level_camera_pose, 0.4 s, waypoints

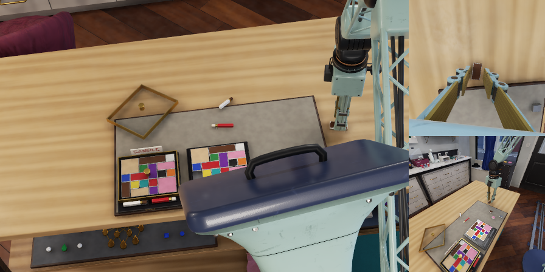R 276 1454 1113, -1 100 -1, -14 -1 -99, 36. Base. Camera 2301, -7 80 59, 100 8 0
R569864528499600499486499401036 B500500500

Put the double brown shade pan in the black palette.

R569868528500600500485500401036
